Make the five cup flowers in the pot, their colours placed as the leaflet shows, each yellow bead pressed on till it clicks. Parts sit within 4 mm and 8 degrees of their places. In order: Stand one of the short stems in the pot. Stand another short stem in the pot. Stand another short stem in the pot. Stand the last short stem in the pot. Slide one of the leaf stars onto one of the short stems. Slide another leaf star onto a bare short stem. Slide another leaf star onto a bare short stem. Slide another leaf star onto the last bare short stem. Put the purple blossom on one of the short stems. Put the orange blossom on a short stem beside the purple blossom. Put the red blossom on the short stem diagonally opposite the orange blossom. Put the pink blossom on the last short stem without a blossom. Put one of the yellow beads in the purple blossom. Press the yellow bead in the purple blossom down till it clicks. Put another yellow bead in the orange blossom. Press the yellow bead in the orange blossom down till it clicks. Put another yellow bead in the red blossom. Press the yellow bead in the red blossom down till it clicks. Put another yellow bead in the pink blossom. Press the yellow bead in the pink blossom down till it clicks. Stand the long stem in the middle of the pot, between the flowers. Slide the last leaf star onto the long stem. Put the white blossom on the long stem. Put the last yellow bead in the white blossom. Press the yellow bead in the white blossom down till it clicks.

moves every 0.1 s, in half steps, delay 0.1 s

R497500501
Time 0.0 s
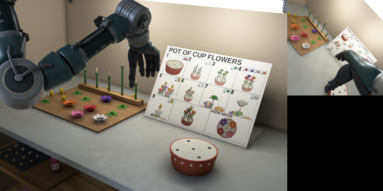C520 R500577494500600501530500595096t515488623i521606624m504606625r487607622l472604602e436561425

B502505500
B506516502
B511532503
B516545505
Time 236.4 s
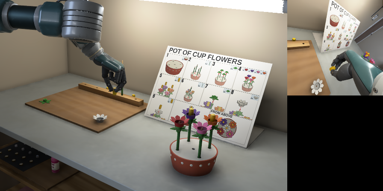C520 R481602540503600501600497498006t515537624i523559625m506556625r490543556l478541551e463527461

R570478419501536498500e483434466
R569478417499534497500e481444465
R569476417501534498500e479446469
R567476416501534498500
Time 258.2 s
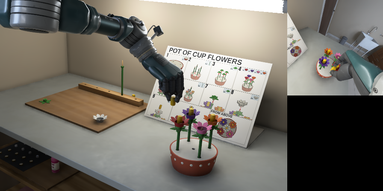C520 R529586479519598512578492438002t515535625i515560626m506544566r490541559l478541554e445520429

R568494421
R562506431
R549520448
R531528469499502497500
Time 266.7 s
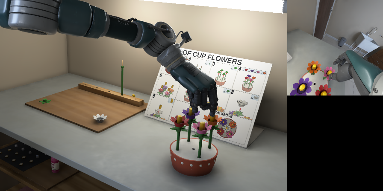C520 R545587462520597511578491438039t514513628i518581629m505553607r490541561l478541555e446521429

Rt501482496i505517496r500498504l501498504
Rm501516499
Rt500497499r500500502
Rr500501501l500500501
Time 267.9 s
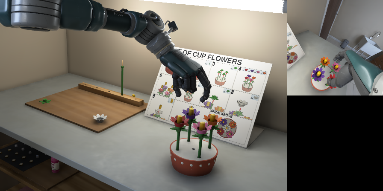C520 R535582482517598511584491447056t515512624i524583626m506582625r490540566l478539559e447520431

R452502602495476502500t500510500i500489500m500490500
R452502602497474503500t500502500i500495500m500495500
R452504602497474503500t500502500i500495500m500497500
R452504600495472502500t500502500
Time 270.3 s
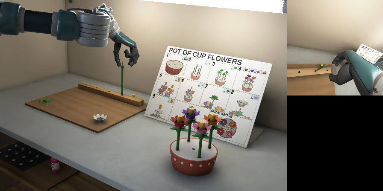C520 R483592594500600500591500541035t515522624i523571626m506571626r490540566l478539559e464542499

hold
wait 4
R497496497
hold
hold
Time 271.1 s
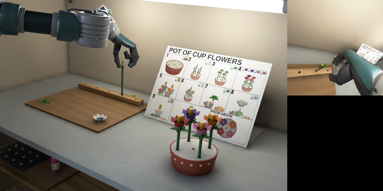C520 R483592594500600500591500541035t515522624i523571626m506571626r490540566l478539559e464542499

hold
R493504508
R489508519
R485512529
R484510531
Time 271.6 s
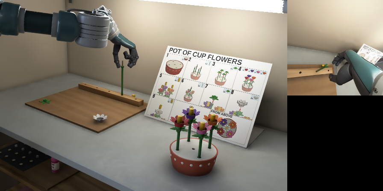C520 R482594596500600500591500541035t515522624i523571626m506571626r490540566l478539559e463543502

R487508523
R491506514
hold
hold
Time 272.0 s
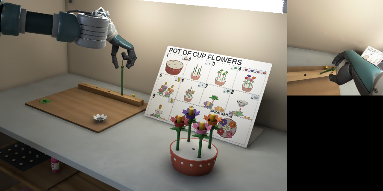C520 R480595601500600500591500541035t515522624i523571626m506571626r490540566l478539559e462544506

hold
R496498499t500505500i500494500m500494500
hold
Ri500494500m500494500
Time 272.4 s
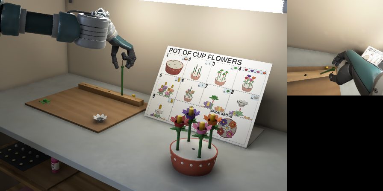C520 R480596601500600500591500541027t515525624i524567626m506567626r490540566l478539559e462544506

Rt500504500i500494500m500494500
Rt500504500i500494500m500494500
Rt500504500i500494500m500494500
Rt500504500i500494500m500494500
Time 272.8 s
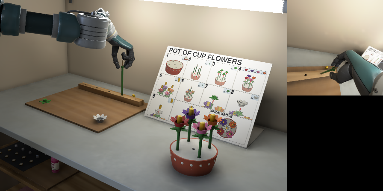C520 R480596601500600500591500541016t515529624i524560626m506560626r490540566l478539559e462544506

Rt500504500i500494500m500494500
Rt499505500i500494500m500494500
Rt499505500i500494499m500494499
Rt500504499i500498499m500498499
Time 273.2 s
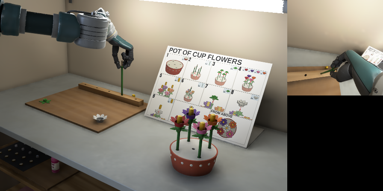C520 R480596601500600500591500541008t515532625i524555626m506555626r490540566l478539559e462544506

Rt501508497i499497498m500497497r500500498l501500499
Rt502513496i498496498m499495497r500500497l501500497
Rt501512496m499494497
Ri499494498m500493497r500500497
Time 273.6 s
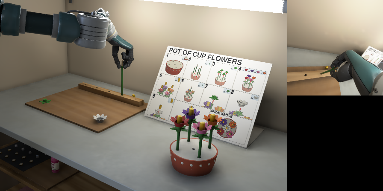C520 R480596601500600500591500541006t516534624i524554625m506555625r490540564l479539558e462544506

Ri499493498r500500497l501501497
hold
Rr500500497
Ri498495498m499494497r500500497l500500498
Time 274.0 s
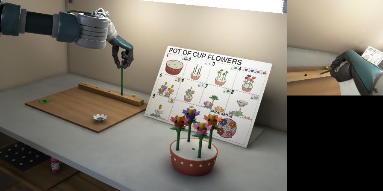C520 R480596601500600500591500541006t516533624i524553626m507555625r490540561l479540554e462544506

R496492499
R496484499
R498472499r500501498l500501498
R499460497
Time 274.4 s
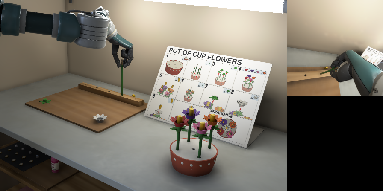C520 R480594601500600500591500541006t516534624i523554626m506555625r490540558l479540553e462544506

R499450485
R503444463r499501499l500501499
R511446436
R518452411500502500500e517472419
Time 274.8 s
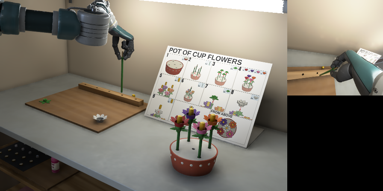C520 R481583594500600500591500541006t516534624i523554626m506555625r490541556l478542551e464540499

R523462398500504500500i499494498r500502499e514472405
R527468393
R529472393499504502500
R531472392499504502500
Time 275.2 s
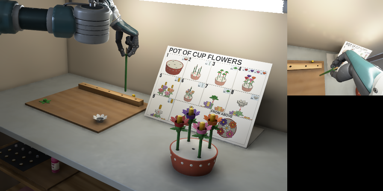C520 R487576575500600501592499539006t516534624i524553626m506555625r490543556l478542551e466536484

R533472393500506500500
R537472394498506499500
R538472397497506501500
R540472398499506502500
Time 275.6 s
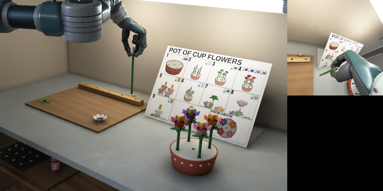C520 R496570551500600500594500535006t516534624i524553626m506555625r490543556l478542551e462529458

R543474396500506500500e468482418
R546472398500506500500e466490424
R548472400500506500500
R549472401
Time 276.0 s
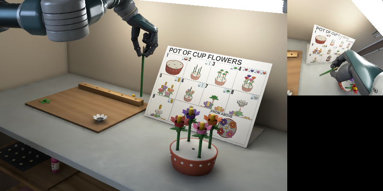C520 R506565529499600500595500531006t516534624i524553626m506555625r490543556l478542551e455526442

R549474401500504500500
R553472402500506500500
R555472403500506500500
R556474406498506499500e480500473
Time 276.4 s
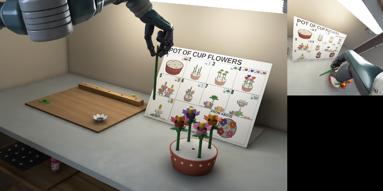C520 R517559509499600501596501527006t516534624i524553626m506555625r490543556l478542551e449524432

R560474407498506499500e487506483
R561474410500506500500
R564476413
R564480415500504500500
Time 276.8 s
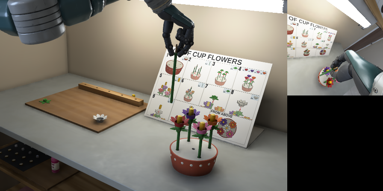C520 R529555492499600501597501524006t516534624i524553626m506555625r490543556l478542551e446525429

R561488422
R553500437
R537510456499502497500
R519516477
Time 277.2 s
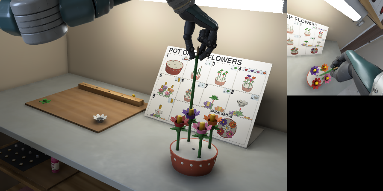C520 R541554477499600501597501522006t516534624i524553626m506555625r490543556l478542551e447525430

R505512491
R499506497
hold
hold
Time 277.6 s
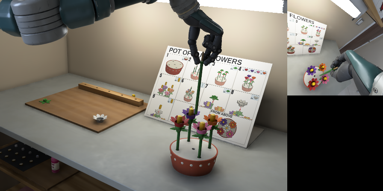C520 R543556474499600500598501522006t516534624i524553626m506555625r490543556l478542551e447525430

hold
hold
hold
R498498506
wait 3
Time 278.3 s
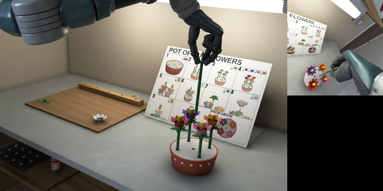C520 R543556475500600500598500522006t516534624i524553626m506555625r490543556l478542551e448525431

R500510506
R503522510
R501538509
R499550504503500499500
R494560498
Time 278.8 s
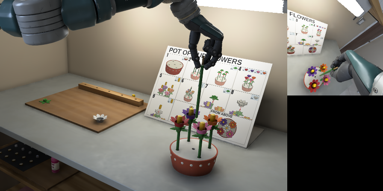C520 R544562476499600500598500522006t516534624i524553626m506555625r490543556l478542551e447526430

R493564495503500497500
R493564495503500497500
R492558497503500497500
R494544498503500499500
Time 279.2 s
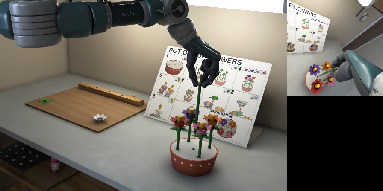C520 R543575475501600503598498522006t516534624i524553626m506555625r490543556l478542551e445528428

R494528498503500499500
R496512500e504516501
Rm500495498e504510506
hold
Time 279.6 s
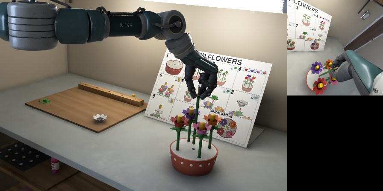C520 R543580475502600504598497522006t516534624i524553626m506555625r490543556l478542551e445530427

R497500501
hold
R498502499
R498506499
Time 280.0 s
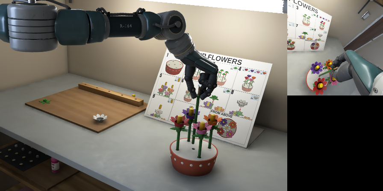C520 R543581475502600504598497522006t516534624i524553626m507555626r490543556l478542551e445530427

R500510500498500499500
R500510500
R497510501
R497510501
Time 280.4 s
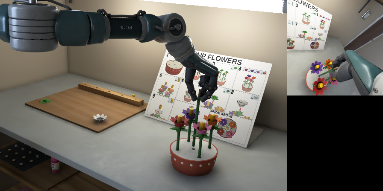C520 R543583474502600503598497522006t516534624i524553626m507555626r490543556l478542551e445530427

R497510501
R497510501
R497510501
R497510501
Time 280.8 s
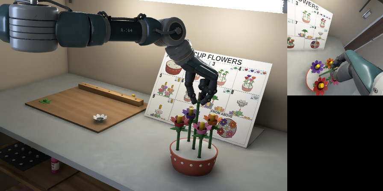C520 R543585474502600503598497522006t516534624i524553626m507555626r490543556l478542551e445530427

R497512501
R496512500
R496510500
R497510501
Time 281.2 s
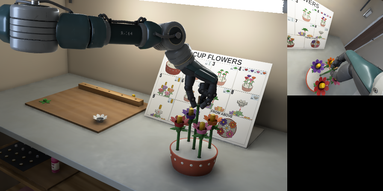C520 R543588474502600503598497522006t516534624i524553626m507555626r490543556l478542551e445531427

R497510501
R497510503
R497510503
R497508501
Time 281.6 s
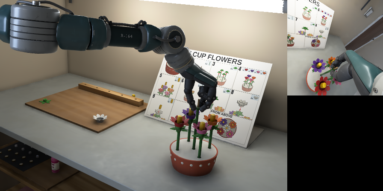C520 R543590474502600503598497522006t516534624i524553626m507555626r490543556l478542551e445531428

R497504501
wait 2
Rt500506499i499497499m499497499
Rt500501500i500499500m500499500
Rt500499500i500501500m500501500
Rt500498500i500502500m501502500
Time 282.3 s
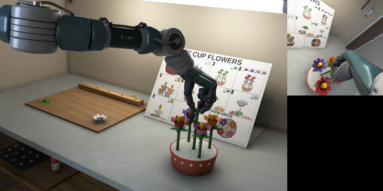C520 R543591474502600503598497522008t516532625i524554626m507555626r490543556l478542551e445531428

Rt500498500i500503500m500503500
Rt500498500i500503500m500503500
Rt500492500i500512500m500511500r500499504l500499503
Rt500494500m500509500
